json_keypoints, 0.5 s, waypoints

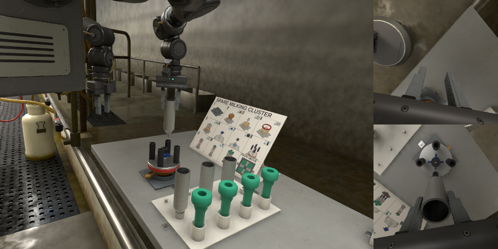R 596 -8 265, 0 0 -100, -59 81 0, 41. L 500 261 214, 0 0 -100, 99 11 0, 35. Base. Camera -111 -530 460, 81 51 -29, 55 -83 7
{"right": {"points": [596.6, -8.7, 384.9, 614.4, -33.1, 264.8, 578.0, 16.4, 265.0]}, "left": {"points": [500.0, 260.9, 333.8, 527.2, 263.9, 213.8, 472.5, 257.9, 213.8]}, "base": [0.0, 0.0, 0.000]}

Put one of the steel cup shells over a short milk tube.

{"right": {"points": [596.6, -9.7, 376.0, 611.7, -30.2, 255.9, 580.9, 11.7, 256.1]}, "left": {"points": [499.8, 260.5, 333.9, 527.1, 263.5, 213.9, 472.4, 257.6, 214.0]}}
